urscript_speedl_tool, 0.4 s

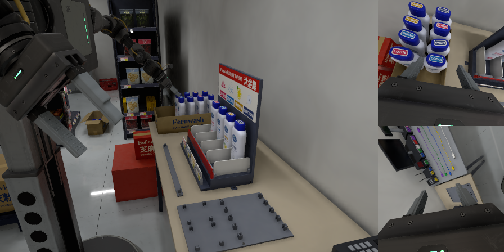R -131 132 306, 64 77 -8, -76 64 10, 70. L -77 370 1435, 67 73 14, 20 0 -98, 82. Base. Camera 607, -1 38 93, 100 1 0

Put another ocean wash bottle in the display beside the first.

speedl(in_tool([0.000, 0.000, 0.000, 0.00, 0.00, 0.00]), a=5) # right
rq_move(92) # right
speedl(in_tool([-0.008, -0.023, -0.001, 0.00, 0.00, 0.00]), a=5) # left
rq_move(65) # left
set_base([0.000, 0.000, 0.000])
